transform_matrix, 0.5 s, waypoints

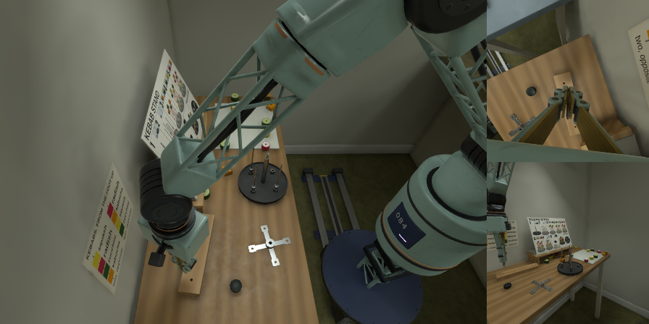R 859 -13 118, 1 0 -100, 73 -69 0, 3. Base. Camera 821 286 874, -20 -61 -77, -96 26 5
matrix: 0.686 0.728 0.005 0.859 0.728 -0.686 0.000 -0.013 0.003 0.004 -1.000 0.118; gripper: 0.003
base: 0.000 0.000 0.000

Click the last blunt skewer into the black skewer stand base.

matrix: 0.722 0.691 0.003 0.825 0.691 -0.722 0.000 -0.109 0.002 0.002 -1.000 0.211; gripper: 0.000
